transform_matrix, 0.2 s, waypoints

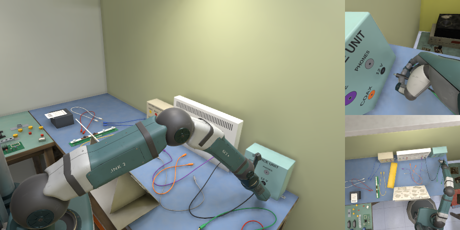R 806 45 50, 46 61 -65, 35 -79 -50, 0, tips 18 37 105, 19 58 108, 6 45 62. Base. Camera 157 -439 720, 39 81 -43, 91 -41 5
matrix: 0.817 0.350 0.459 0.806 -0.002 -0.793 0.609 0.045 0.577 -0.499 -0.647 0.050; gripper: 0.000; thumb: 0.018 0.037 0.105; index: 0.019 0.058 0.108; middle: 0.006 0.045 0.062
base: 0.000 0.000 0.000

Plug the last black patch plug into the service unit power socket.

matrix: 0.815 0.352 0.460 0.824 0.000 -0.794 0.608 0.051 0.579 -0.496 -0.647 0.041; gripper: 0.001; thumb: 0.019 0.047 0.101; index: 0.020 0.049 0.103
